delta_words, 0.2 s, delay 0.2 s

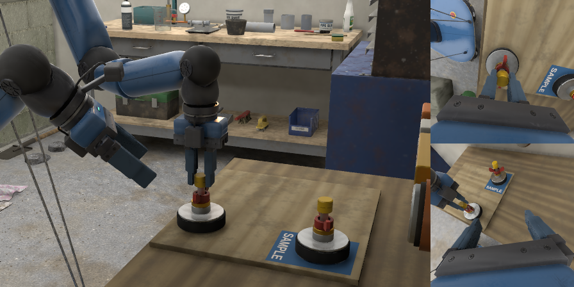R -116 314 855, 69 69 20, 24 5 -97, 94. L -26 420 1062, 0 100 0, 95 0 -31, 26. Camera 1331, 0 31 95, 100 0 0

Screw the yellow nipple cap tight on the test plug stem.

R right 0 L down 5 cw 39 close 24
